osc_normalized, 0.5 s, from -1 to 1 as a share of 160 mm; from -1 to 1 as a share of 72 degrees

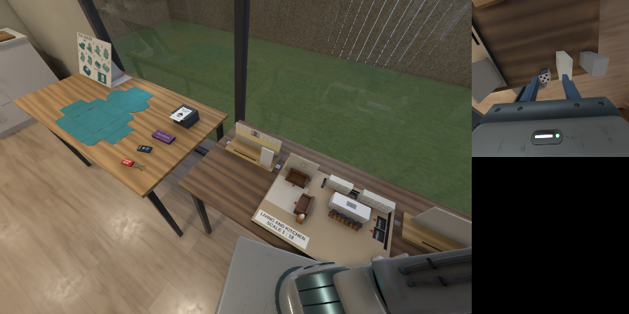R 156 -490 172, 0 1 -100, -40 -92 -1, 47. Base. Camera -4 172 777, 60 19 -78, 30 -95 0

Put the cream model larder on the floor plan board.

[-0.061, -0.178, -0.080, -0.001, -0.002, -0.015, 0.14, 0.000, 0.000, 0.000]
